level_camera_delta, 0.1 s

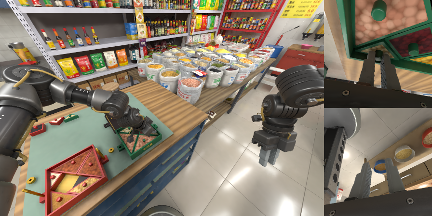R 379 401 166, 7 91 -40, 98 0 18, 24. L -51 503 379, 41 85 34, -64 0 77, 11. Base. Camera 571, 0 66 75, 100 0 0

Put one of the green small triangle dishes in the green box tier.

R500500500500500500500 L500503500500500500489 B500500500
